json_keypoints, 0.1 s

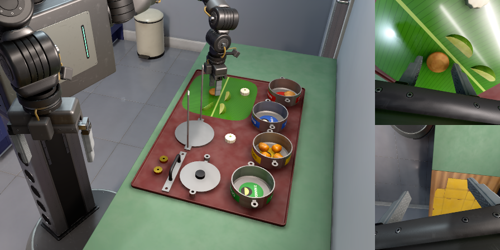R 441 -240 362, 0 0 -100, 76 65 0, 110. L 272 537 32, -1 0 -100, 81 -59 -1, 57. Base. Camera 950 -485 867, -48 60 -64, 78 63 1
{"right": {"points": [440.1, -240.3, 481.6, 391.0, -282.3, 361.4, 490.2, -198.3, 361.8]}, "left": {"points": [273.0, 536.7, 151.8, 303.2, 514.3, 31.6, 241.1, 559.1, 32.0]}, "base": [0.0, 0.0, 0.000]}

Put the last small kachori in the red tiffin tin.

{"right": {"points": [440.0, -240.3, 481.6, 390.8, -282.3, 361.4, 490.1, -198.3, 361.8]}, "left": {"points": [272.1, 537.2, 140.7, 302.3, 515.2, 20.7, 241.8, 558.7, 20.6]}}
